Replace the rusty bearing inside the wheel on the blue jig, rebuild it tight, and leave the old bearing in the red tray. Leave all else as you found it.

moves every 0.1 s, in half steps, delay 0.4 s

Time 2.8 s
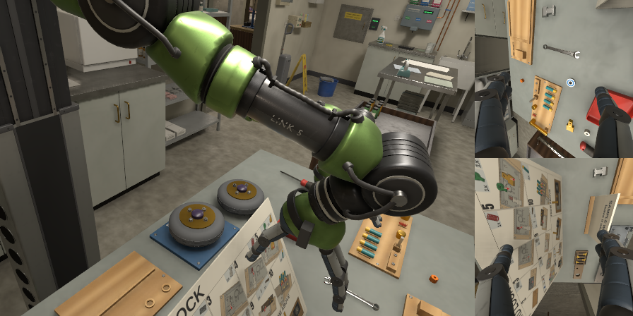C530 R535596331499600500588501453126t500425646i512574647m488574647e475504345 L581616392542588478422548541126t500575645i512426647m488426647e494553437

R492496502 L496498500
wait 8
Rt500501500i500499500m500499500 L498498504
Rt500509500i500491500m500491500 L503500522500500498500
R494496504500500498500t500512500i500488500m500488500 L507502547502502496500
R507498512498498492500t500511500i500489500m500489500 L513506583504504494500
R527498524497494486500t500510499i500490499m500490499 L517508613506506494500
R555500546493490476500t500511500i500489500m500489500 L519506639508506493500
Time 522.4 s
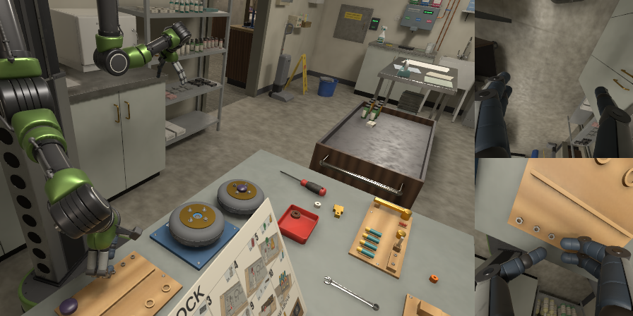C530 R443651373501600500503500400018t500482629i512517631m488517631e388572418 L433612623507599512408501540126t500575645i512426647m488426647e391577546

hold
hold
R500500500
hold
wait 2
R499506502
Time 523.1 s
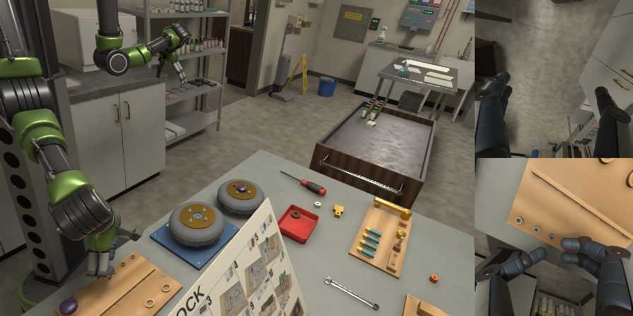C530 R443651373500600500503500400018t500482629i512517631m488517631e388572417 L433612623507599512408501540126t500575645i512426647m488426647e391577546

R499514502
R499524502
R501528503
R499526502500498500500
R499520502
R498512499
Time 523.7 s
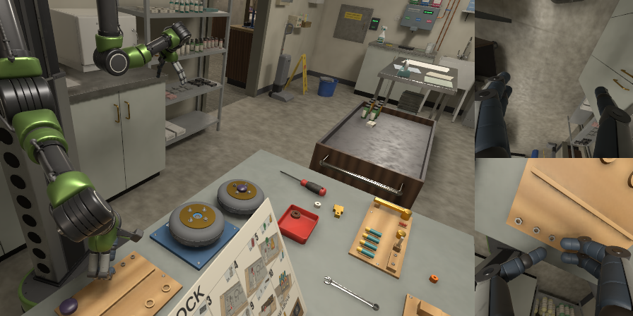C530 R443652373500600500503500400018t500482629i512517631m488517631e389572417 L433612623507599512408501540126t500575645i512426647m488426647e391577546

R497508501
hold
R497502501
hold
Rt500500501
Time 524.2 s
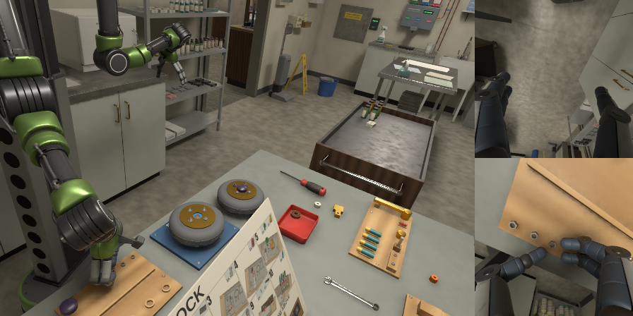C530 R444658373500600500504500400018t500482629i512517631m488517631e390571415 L433612623507599512408501540126t500575645i512426647m488426647e391577546

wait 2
Rt500504501i500495500m500495500
hold
Rt500505500i500495500m500495500
Rt500505500i500494500m500495500
Rt500505500i500495500m500495500
Rt500505501i500494500m500495500
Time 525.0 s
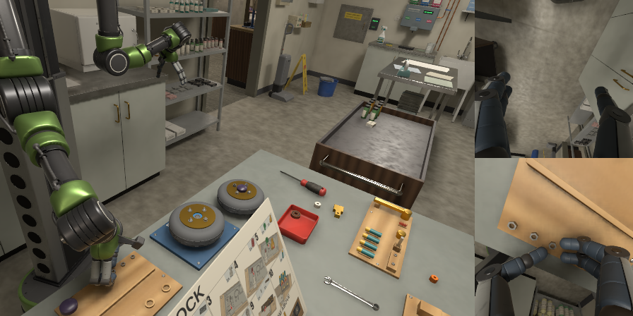C530 R444658373500600500504500400014t500484629i512515631m488515631e390571415 L433612624507599512408501540126t500575645i512426647m488426647e391577546

Rt500504501i500494500m500495500
Rt500500499i500498498m500500499
Rt500502498i500497497m500499499
hold
R500498500t500503499i500496498m500498499
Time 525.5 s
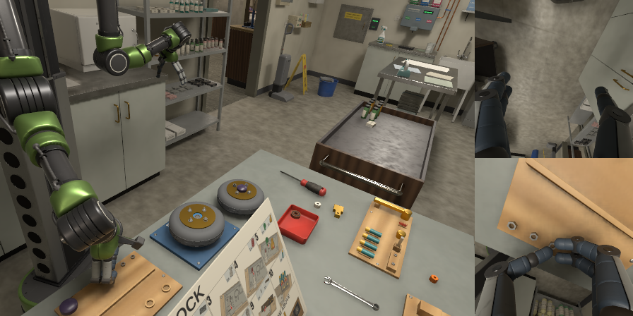C530 R444658373500600500504500400001t500490630i512509632m488508631e390571415 L433612623507599512408501540126t500575645i512426647m488426647e391577546

R499494502i500495498
R499490502
R497484501
R498476499
R498470499
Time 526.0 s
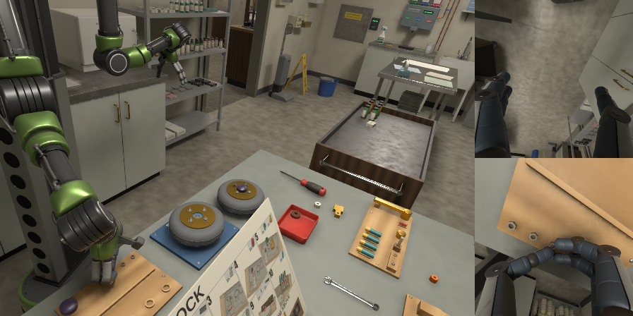C530 R444658373500600500504500400000t500491629i512509631m488506630e390571415 L433612623507599512408501540126t500575645i512426647m488426647e391577546

R497462501
R497454501
R497458501
hold
hold
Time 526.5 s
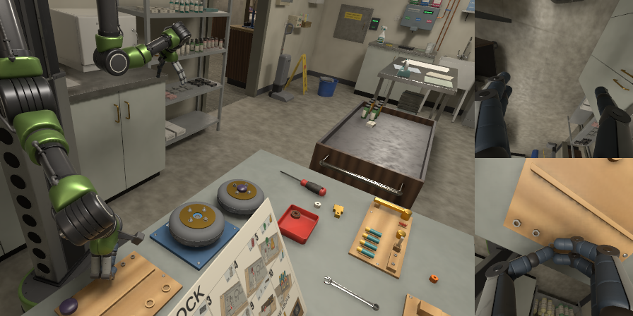C530 R444654373500600500504500400000t500491629i512509631m488505629e389571416 L433612623507599512408501540126t500575645i512426647m488426647e391577546

R500496500
hold
hold
R495482503481480481500
R494462504461454464500
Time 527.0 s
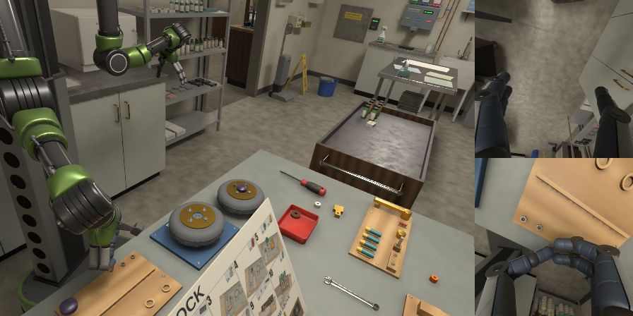C530 R444648373500600500504500400000t500491629i512509631m488505629e388572418 L433612623507599512408501540126t500575645i512426647m488426647e391577546

R498440514444420459500
R507430523438394470500
R526438538443380488500
R543456548450376505500
R557476556460376521500
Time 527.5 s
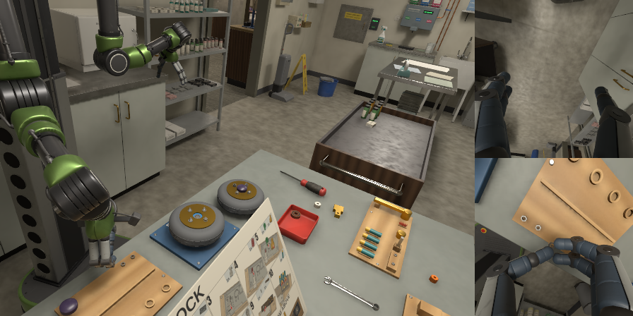C530 R444644373513598488518486403000t500491629i512509631m488505629e383574423 L433612623506599512408501540126t500575645i512426647m488426647e391577546

R563490560465376531500
R564498561473376538500
R564500561480376544500
R565498561487374548500
R564498563490372549500
